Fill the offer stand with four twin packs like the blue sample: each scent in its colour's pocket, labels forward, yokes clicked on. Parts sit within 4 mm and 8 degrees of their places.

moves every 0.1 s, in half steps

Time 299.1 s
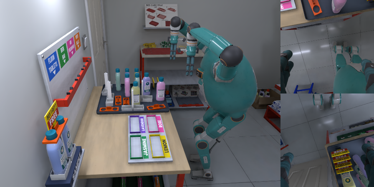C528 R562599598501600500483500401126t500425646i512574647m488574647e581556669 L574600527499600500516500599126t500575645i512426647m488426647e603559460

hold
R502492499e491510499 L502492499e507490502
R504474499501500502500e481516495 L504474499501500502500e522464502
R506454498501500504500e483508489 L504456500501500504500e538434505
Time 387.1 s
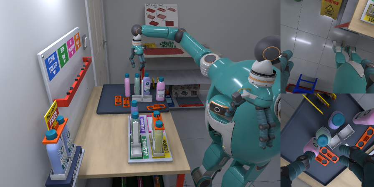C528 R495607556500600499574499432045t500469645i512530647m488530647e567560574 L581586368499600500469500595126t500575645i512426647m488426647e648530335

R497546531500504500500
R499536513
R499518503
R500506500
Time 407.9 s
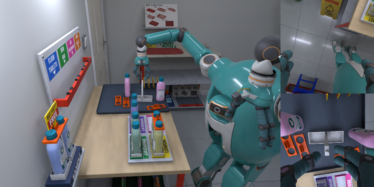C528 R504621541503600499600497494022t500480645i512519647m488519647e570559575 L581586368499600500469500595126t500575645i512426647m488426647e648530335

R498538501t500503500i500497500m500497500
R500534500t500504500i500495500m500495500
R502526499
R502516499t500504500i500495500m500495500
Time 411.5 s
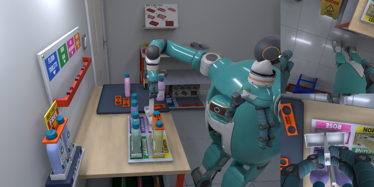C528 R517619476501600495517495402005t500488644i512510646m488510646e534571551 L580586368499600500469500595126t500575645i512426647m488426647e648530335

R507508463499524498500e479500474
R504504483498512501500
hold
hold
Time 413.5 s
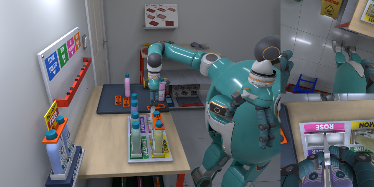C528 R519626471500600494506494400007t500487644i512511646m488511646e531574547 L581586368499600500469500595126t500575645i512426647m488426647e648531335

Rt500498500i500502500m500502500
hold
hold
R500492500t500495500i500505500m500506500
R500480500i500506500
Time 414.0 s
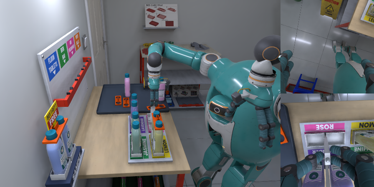C528 R519625471500600495506495400014t500483645i512515646m488515646e531574547 L580586368499600500469500595126t500575645i512426647m488426647e648531335

R501460502t500492501i500509501m500509501
R500440506502498499500t500486501i500514501m500514501
R505434524502492499500
R512442547502482499500
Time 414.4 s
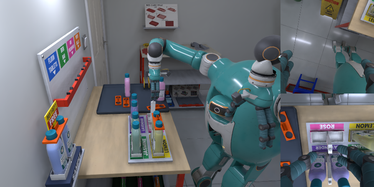C528 R519613474501600495511495401041t500470646i512528647m488528647e532569548 L580586368499600500469500595126t500575645i512426647m488426647e648531335

R518456575502472499500i500504500
R525470600503464501500
R530484617503458501500
R530494623502454499500
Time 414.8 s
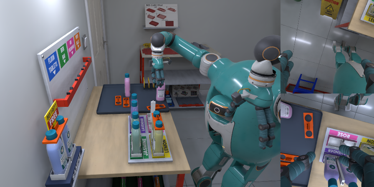C528 R525607497501600497538496408045t500469646i512530647m488530647e549564564 L580586368499600500469500595126t500575645i512426647m488426647e648531335

R530498621502454499500
R530498621504454500500
R531500621504454500500e641460533
R531504621503454501500e636470520
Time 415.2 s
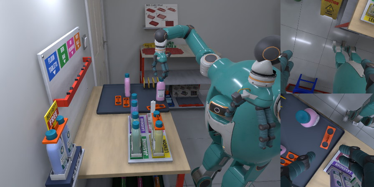C528 R530607520502600499563498423045t500469646i512530647m488530647e579555576 L581586368499600500469500595126t500575645i512426647m488426647e648531335

R529512613503458501500
R522520596503464501500
R516526569503474501500
R508526538503486501500
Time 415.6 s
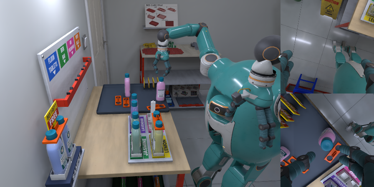C528 R535612542500600500582499443045t500469646i512531647m488530647e600552577 L581586368499600500469500595126t500575645i512426647m488426647e648531335

R504520516503494501500
R501510504
R500502500500500500500
R500500500
hold
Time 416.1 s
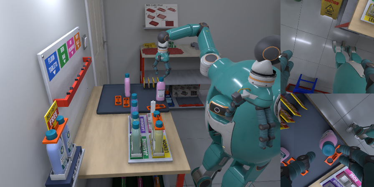C528 R535614543500600500583500444045t500469646i512531647m488530647e602551577 L581586368499600500469500595126t500575645i512426647m488426647e648531335

R500504500
R500514500
R500522500t500503499i500497499m500497499
R500528500t500512497i500490498m500490498
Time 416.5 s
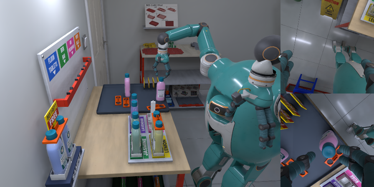C528 R535616543500600500583500444044t500469645i512530647m488530647e601551577 L581586368499600500469500595126t500575645i512426647m488426647e648531335

R500528500t500507500i500492500m500492500
R500524500t500510501i500489500m500489500
R500516500t500502500i500498500m500498500
R500508500t500512496i500491497m500491497
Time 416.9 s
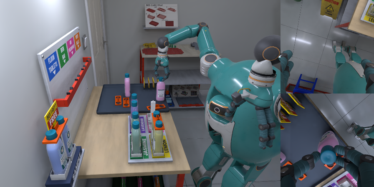C528 R535621543500600500583500444024t500479645i512521646m488520646e601551577 L581586368499600500469500595126t500575645i512426647m488426647e648530335

Rt500521490i500484494m500484494
Rt500524488i500480492m500480492
Rt500525488i500478492m500479492
hold
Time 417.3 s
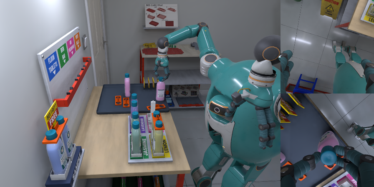C528 R535622543500600500583500444020t500481644i512519645m488518645e600551577 L580586368499600500469500595126t500575645i512426647m488426647e648531335

hold
hold
R500486500
R499470498
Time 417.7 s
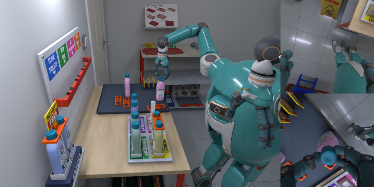C528 R535621543500600500583500444020t500481644i512519646m488518646e601551577 L580586368499600500469500595126t500575645i512426647m488426647e648531335

R500448494500502500500
R499428485500508500500
R493418460498522501500
R488418434498536501500e446508504
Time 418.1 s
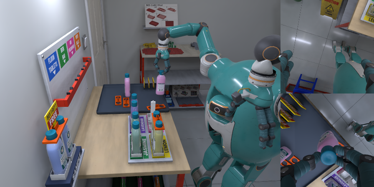C528 R535607538500600500578500438020t500481644i512519646m488518646e599551577 L581586368499600500469500595126t500575645i512426647m488426647e648530335

R487424415497546503500e426512503
R489430404493554505500
R490438401490558506500
R491444403487560505500
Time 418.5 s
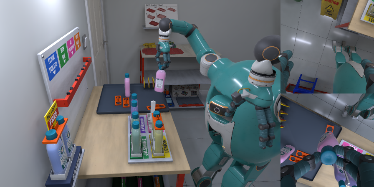C528 R533593521496600497554499416020t500481644i512519646m488518646e581554576 L580586368499600500469500595126t500575645i512426647m488426647e648531335

R491448405484562504500
R489450406479562502500
R486452407478562500500
R483454406480562497500e400506440
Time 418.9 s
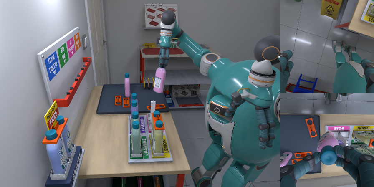C528 R531580498490599486506487401020t500482644i512519646m488518646e557559568 L580586368499600500469500595126t500575645i512426647m488426647e648531335

R479460401480562493500e410494432
R476470400481562490500
R475492407489554489500
R477512417496544489500
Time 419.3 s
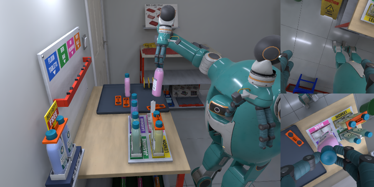C528 R526574477490597480463478410020t500482644i512519646m488518646e539557552 L580586368499600500469500595126t500575645i512426647m488426647e648530335

R480538433503530490500
R482562449507518491500
R483590462513510491500
R483610468518504491500
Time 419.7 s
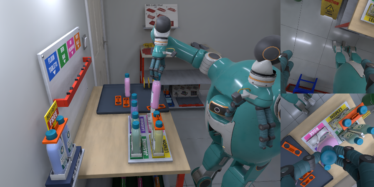C528 R522585465494599486447485416020t500482644i512519646m488518646e530561540 L581586368499600500469500595126t500575645i512426647m488426647e648530335

R488610475515500494500e474538471
R494594483511500496500
R497564493506500498500
R499538496
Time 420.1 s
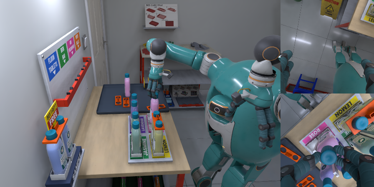C528 R520608460498600497446497416020t500482644i512519646m488518646e525568534 L580586368499600500469500595126t500575645i512426647m488426647e648530335

R499518498500500500500
Rt500524490i500478491
hold
hold
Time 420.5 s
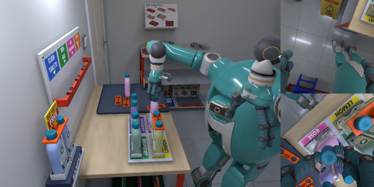C528 R520611460498600497446497416020t500481644i512519646m488518646e525570534 L580586368499600500469500595126t500575645i512426647m488426647e648530335

R498502507499500498500
R497508514500500496500
R496514512
R498518505
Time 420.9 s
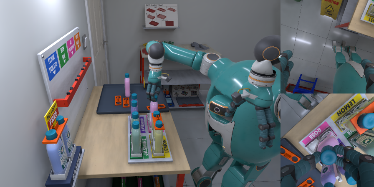C528 R519613462500600498446498416020t500481644i512519646m488518646e525571536 L580586368499600500469500595126t500575645i512426647m488426647e648530335

R500522500
R501522497
R502520499
R500516500
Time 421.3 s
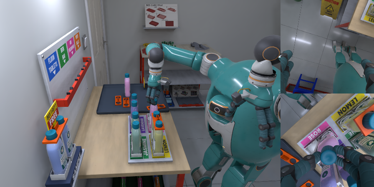C528 R519617462500600498446498416020t500481644i512519646m488518646e525573537 L580586368499600500469500595126t500575645i512426647m488426647e648530335

R500510500
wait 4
R500502500t500513495i500488496m500490497
Rt500499500i500499500m500499500
Rt500498500i500501500m500501500
Rt500498500i500503500m500503500
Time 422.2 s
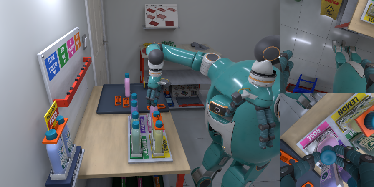C528 R519619462500600497446498416023t500480645i512520646m488519646e525574537 L581586368499600500469500595126t500575645i512426647m488426647e648530335

Rt500499500
Rt500499500
R500492500t500493500i500506500m500506500
R500478500i500506500m500507500
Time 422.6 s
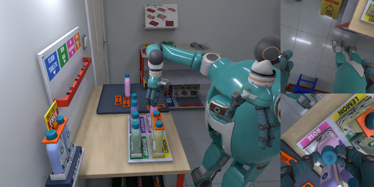C528 R519619462500600498446498416028t500478645i512523646m488522646e525574537 L580586368499600500469500595126t500575645i512426647m488426647e648530335

R498462505t500492500i500507500m500507500
R494450513500498500500i500504500
R488448530500494500500m500503500
R477456556500488500500t500499500
